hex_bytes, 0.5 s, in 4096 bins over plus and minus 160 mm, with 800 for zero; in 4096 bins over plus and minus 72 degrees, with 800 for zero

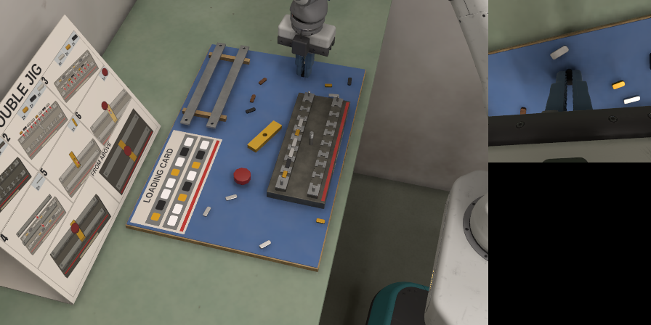R 101 965 1047, -1 100 0, 92 1 -40, 7. Camera 991, -2 77 63, 100 3 0

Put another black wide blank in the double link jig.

802801707800800800FFF
